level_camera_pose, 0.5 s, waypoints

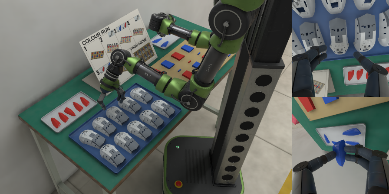R 124 942 1506, 9 81 57, -71 46 -54, 17, tips 0 -18 129, 12 17 130, -12 17 130. L -156 978 943, 2 100 -4, -79 -1 -61, 67, tips 0 42 145, 12 -41 147, -12 -41 147. Base. Camera 1050, 0 70 71, 100 0 0
R531735626509581557429546446017t500500500i500500500m500500500 L461745486502600496421499439067t500500500i500500500m500500500 B500500500

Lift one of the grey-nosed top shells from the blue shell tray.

R531735626509581557429546446015t500502499i500499500m500500501 L461758486503600498422501437067
